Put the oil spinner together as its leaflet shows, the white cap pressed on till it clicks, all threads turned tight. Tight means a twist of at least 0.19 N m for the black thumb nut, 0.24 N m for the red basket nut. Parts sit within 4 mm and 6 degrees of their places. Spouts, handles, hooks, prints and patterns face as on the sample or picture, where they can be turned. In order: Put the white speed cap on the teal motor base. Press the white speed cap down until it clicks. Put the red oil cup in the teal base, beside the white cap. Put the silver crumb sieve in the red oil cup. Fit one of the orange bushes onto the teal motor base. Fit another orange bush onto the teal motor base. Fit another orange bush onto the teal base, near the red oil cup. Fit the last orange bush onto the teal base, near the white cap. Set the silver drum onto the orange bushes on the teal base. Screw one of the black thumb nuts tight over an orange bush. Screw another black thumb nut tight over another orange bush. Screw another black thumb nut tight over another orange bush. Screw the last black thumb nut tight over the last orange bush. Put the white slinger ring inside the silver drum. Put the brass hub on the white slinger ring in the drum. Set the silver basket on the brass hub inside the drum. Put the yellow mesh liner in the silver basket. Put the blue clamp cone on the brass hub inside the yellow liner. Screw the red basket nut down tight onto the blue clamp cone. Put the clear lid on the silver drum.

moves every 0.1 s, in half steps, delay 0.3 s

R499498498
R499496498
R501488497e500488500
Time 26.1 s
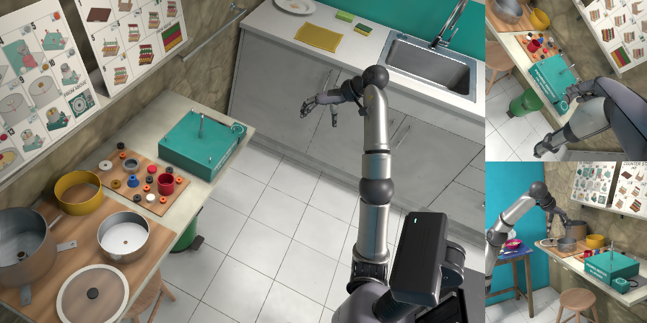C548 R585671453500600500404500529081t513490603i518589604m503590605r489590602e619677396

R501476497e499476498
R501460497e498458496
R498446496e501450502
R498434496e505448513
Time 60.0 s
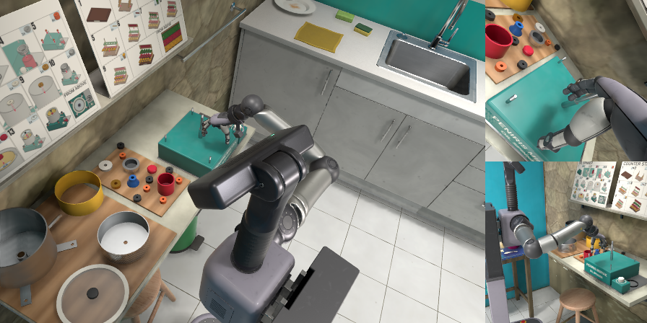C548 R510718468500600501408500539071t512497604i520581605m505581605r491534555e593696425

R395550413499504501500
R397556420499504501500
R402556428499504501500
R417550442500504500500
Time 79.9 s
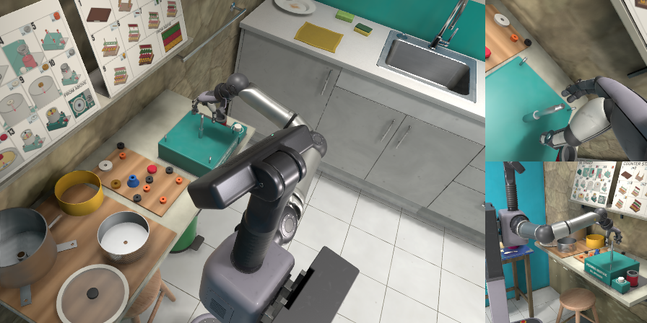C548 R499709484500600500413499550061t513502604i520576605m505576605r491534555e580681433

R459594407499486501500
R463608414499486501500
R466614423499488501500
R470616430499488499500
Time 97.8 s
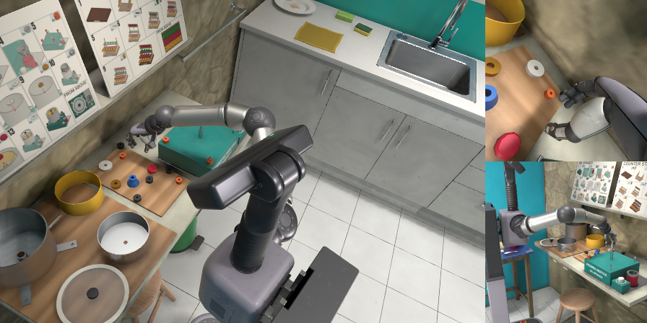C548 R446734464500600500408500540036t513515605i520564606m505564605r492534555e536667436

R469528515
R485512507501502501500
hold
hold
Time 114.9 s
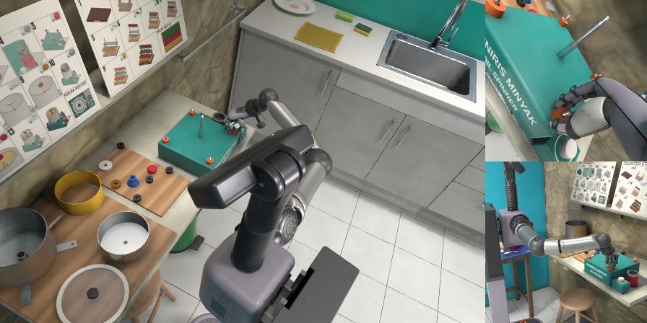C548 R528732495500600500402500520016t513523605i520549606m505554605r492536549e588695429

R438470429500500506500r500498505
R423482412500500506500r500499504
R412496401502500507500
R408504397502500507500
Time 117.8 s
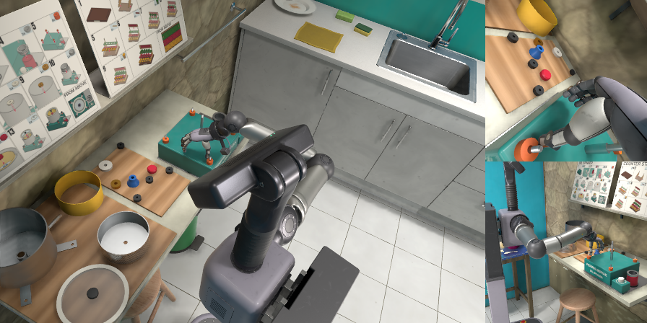C548 R495728459491600502402491519063t512502605i517576605m503578605r490578602e590697427

R403488390500500508500t500511500i500495500m500490500r500495500
R402488389502500510500t500503500i500496500m500495500r500495500
R402488389500500508500t500503500m500497500r500497500
R402488389500500508500i500498500m500499500
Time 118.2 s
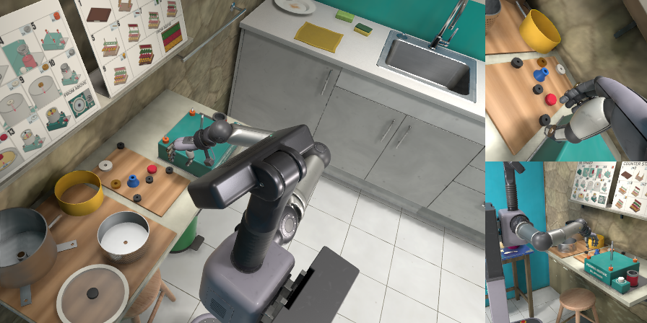C548 R482726445488599503403487519035t512515605i517561605m503564605r490563602e585689431

R400488387500500508500t501507498i500496499m500498499
R402490386500500508500t501502500i500499500m500499500e371436507
R402490386500498508500
R402488386499498510500t500498501
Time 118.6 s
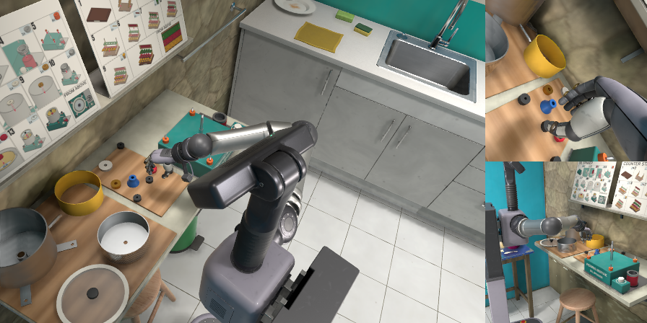C548 R466724428484599504403483520028t512519605i517559605m503559605r490559602e571674436

R400486387500500511500
R400486387502500510500
R400488387502500510500
R402488389500500508500
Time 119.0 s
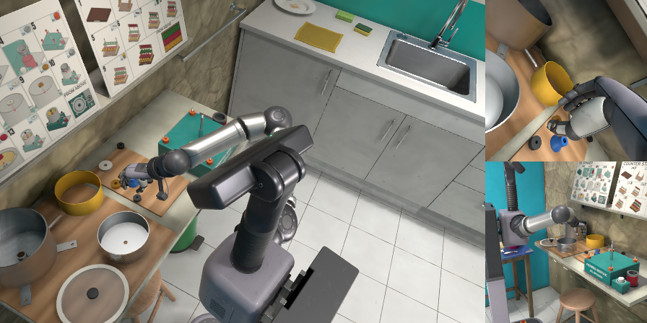C548 R451723410479598505404479519026t513520605i517558605m504559605r490559602e550664436

R402488389500500508500
R403488387500500508500
R403488387502500510500e383504429
R403488387502500510500e391510423
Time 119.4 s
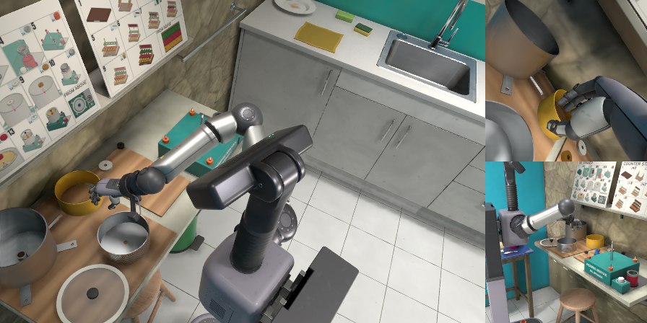C548 R435721393475597505405474519026t513520605i517558605m504558605r490559602e528659430

R406488390502500510500e399514417
R409488396e411514414
R425490411502498507500e429514424
R441492432e448512439
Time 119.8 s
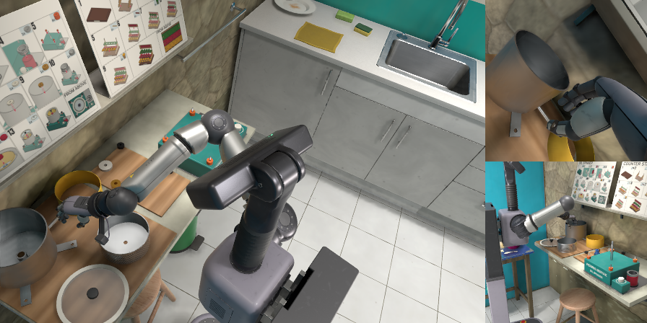C548 R421719378471596506406471519026t513520605i517558605m504558605r490559602e509659419

R464494457e470510462
R483496478500500503500
hold
R500498497
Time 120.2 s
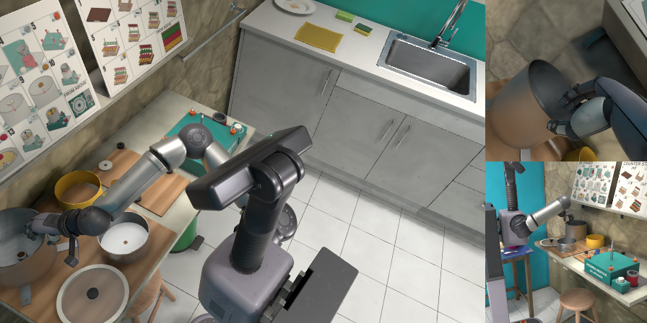C548 R408718363468595507407467518026t513520605i517558605m504558605r490559602e496661407

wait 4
R504498501
hold
hold
hold
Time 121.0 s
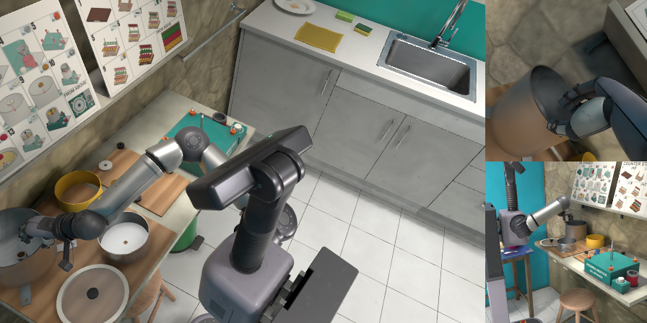C548 R406717361467594506408466518026t513520605i517558605m504558605r490559602e494662404

hold
R500514497
R500528497
R500546497
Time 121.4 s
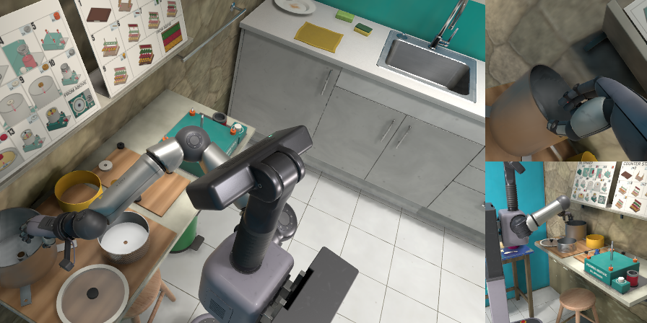C548 R406717361467594506408466518026t513520605i517558605m504558605r490559602e494662405

R500558497
R500564497
R501564499
R501560499
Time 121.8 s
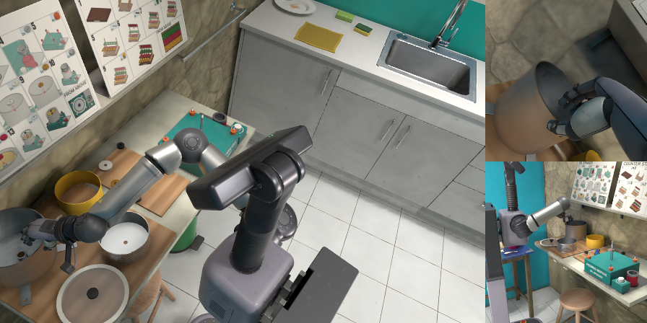C548 R406722361467594507408466518026t513520605i517558605m504558605r490559602e494663404

R501552499
R501534499
hold
hold
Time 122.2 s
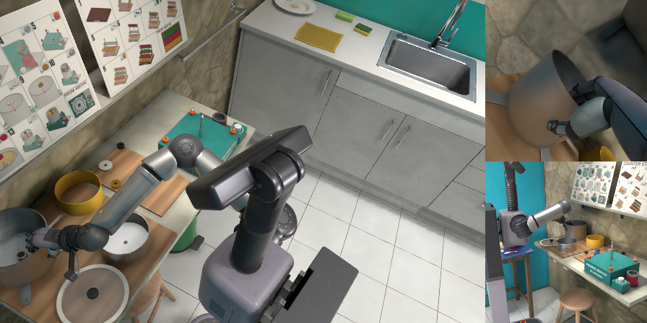C548 R406732361467594506408466518026t513520605i517558605m504558605r490559602e491668404

R500500500
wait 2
Rt500506500i500495500m500495500r500495500
hold
Rt500506500i500495500m500495500r500494500
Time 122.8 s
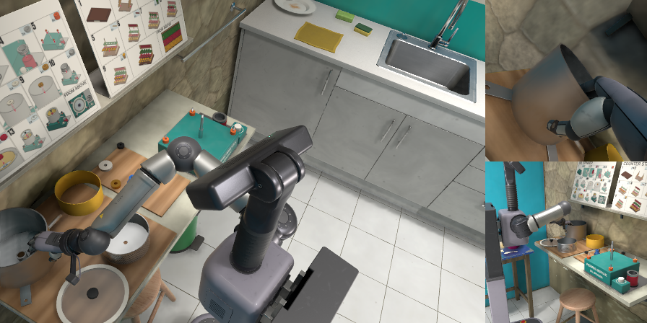C548 R406735361467594507408466518026t513520605i517558605m504558605r490559602e490671404

Rt500506500i500495500m500495500r500494500
Rt500505500i500495500m500495500r500494500
Rt500505500i500495500m500495500r500494500
Rt500506500i500499500m500495500r500494500
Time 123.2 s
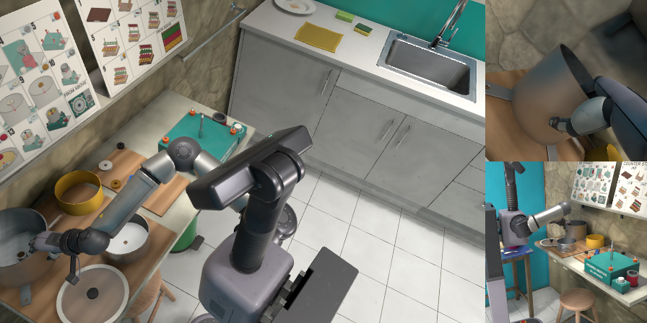C548 R406735361467594507408466518016t513525605i517553605m504554605r490554602e490671404

Rt500506500m500495500r500494500
Rt500501500m500495500r500495500
Rt500503499i500498500m500499500r500498499
Rt501512496i500493498m500499499r500496498
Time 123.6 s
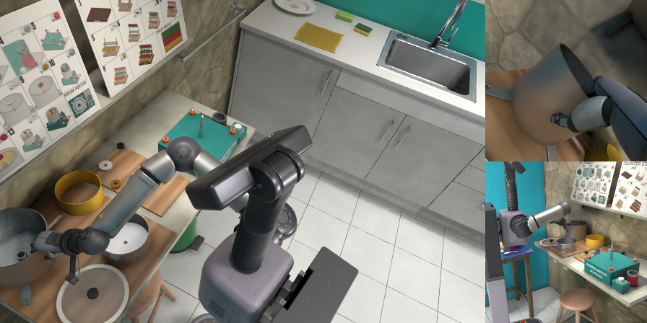C548 R406735361467594506408466518005t513531605i517549606m504547605r490546603e490671404

Rt502520492i500489496m500497498r501495498
Rt503525489i500488495m500495497r501495498
Ri500492497
Rt502524489r501494497
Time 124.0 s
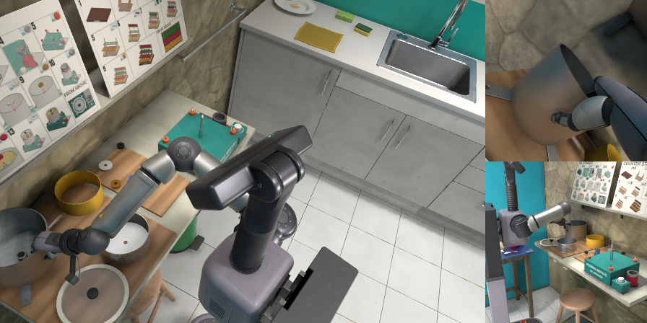C548 R406735361467594506408467518001t513532605i517547605m503545605r489545603e490671404

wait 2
R501478499
R501454499
R503416500e519460507
R506386500
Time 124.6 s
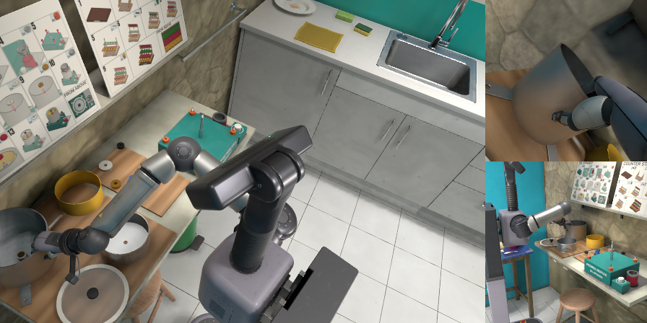C548 R406735361468595506407467518000t513533605i518545604m503544605r490545603e490671404

R510368501501500504500
R514370505
R523392511
R533424518
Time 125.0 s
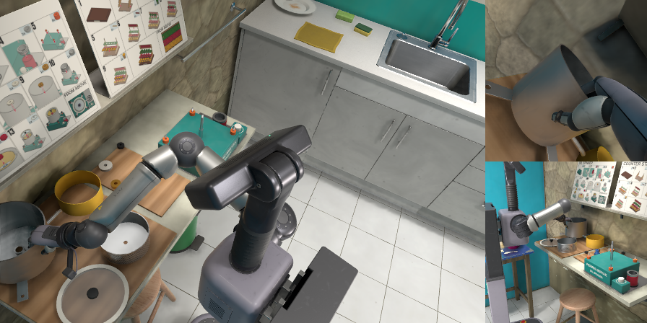C548 R406726361468595506407468518000t513533605i518545604m503544604r490544603e492666405

R550460529
R567490543501502504500e552488553
R587510559
R603518572
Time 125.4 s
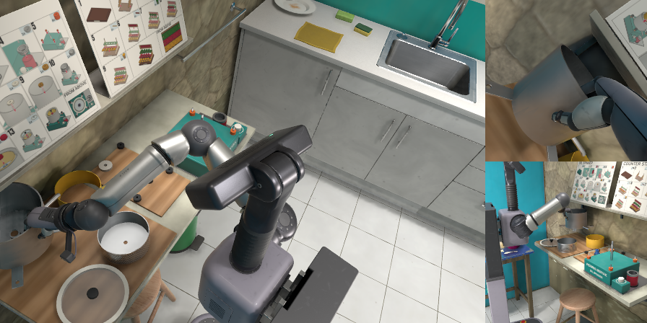C548 R408710362468594506407467518000t513533605i518545604m503544604r490544602e499656406

R613514581501502501500
R619506584501502501500
R619494587501504501500
R618484588e643514568
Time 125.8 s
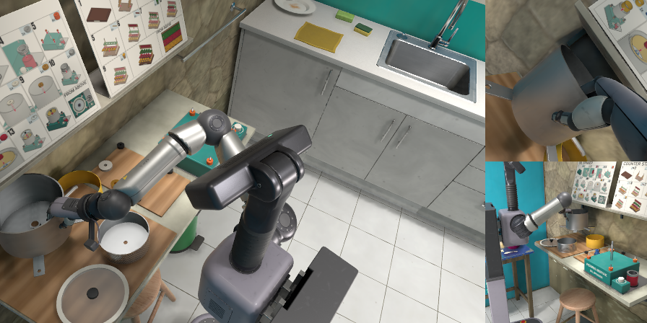C548 R418709369467594507408466519000t513533605i518545604m503544604r490544602e508655416

R615474591
R614468593501502501500
R609462594501502501500
R608456593501502501500
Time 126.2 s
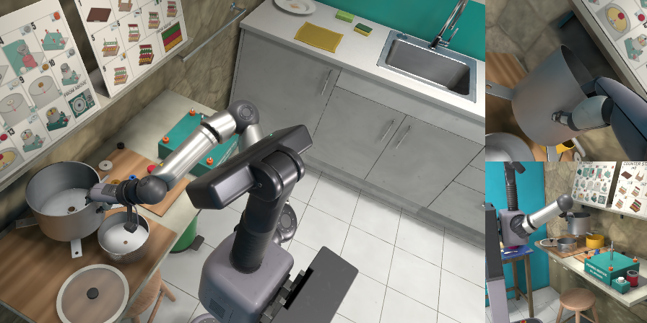C548 R439710385467594507408466520000t513533605i518545604m503544604r490544602e527655428

R604452594501502501500
R601448594501502501500
R598446594501502501500
R597444596501502501500
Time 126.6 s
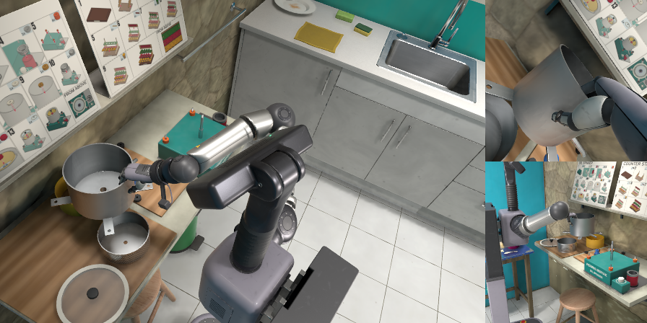C548 R454706399467594507408466521000t513533605i518545604m503544604r490544602e554660434

R595444597
R592442600501502501500
R591440602
R590440603
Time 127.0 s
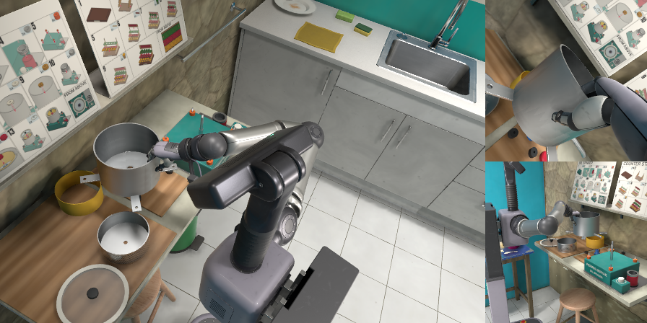C548 R472697416468594508409467523000t513533605i518545604m503544604r490544602e577674433

R590440606503502503500
R588440607e522536483
R586442610
R584444612501502501500
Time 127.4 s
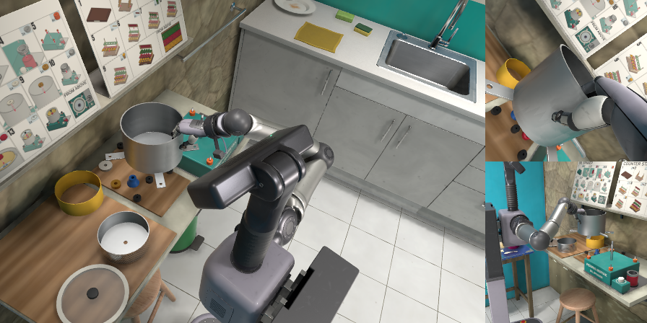C548 R486689432468594508409467524000t513533605i518545604m503544604r490544602e588689430

R583448613
R581454614
R577466610503502503500
R571482602
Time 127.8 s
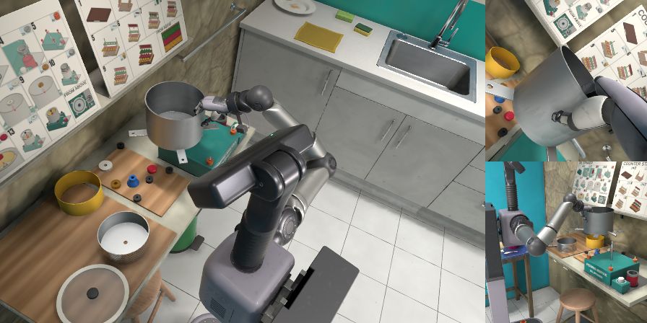C548 R500681449468594508409467525000t513533605i518545604m503544604r490544602e591694427

R558504587503504503500
R545522568
R529540545
R516546527
